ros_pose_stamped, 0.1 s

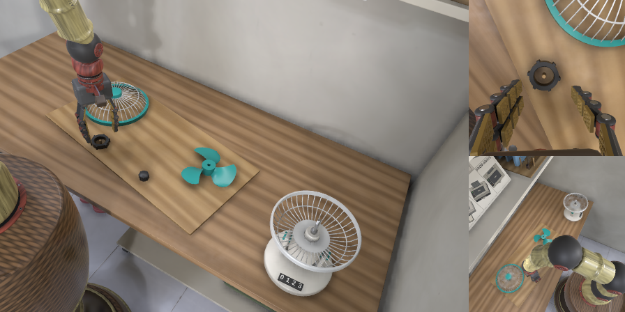R 437 -20 76, -1 -1 -100, 76 -65 0, 72. Camera -257 -541 866, 68 11 -72, 28 -95 12
pose: {position: {x: 0.4371, y: -0.0201, z: 0.0763}, orientation: {x: 0.910, y: 0.416, z: -0.009, w: 0.002}}
gripper: {position: 0.0720}

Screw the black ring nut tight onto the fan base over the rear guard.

pose: {position: {x: 0.4430, y: -0.0092, z: 0.0626}, orientation: {x: 0.882, y: 0.472, z: -0.003, w: 0.000}}
